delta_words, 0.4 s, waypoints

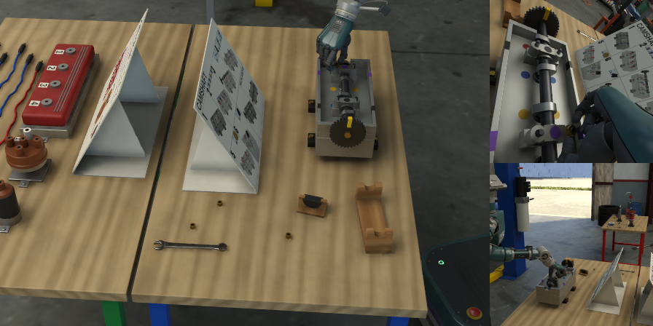R 253 1163 1806, 0 100 0, -59 1 -81, 12, tips 17 28 106, 17 66 108, 7 43 74, -10 41 66, -22 39 60. Base. Camera 1308, 0 64 77, 100 0 0

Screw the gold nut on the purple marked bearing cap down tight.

R up 1 near 2 ccw 41 open 1t500500500i500500500m500500500l500501500 B500500500
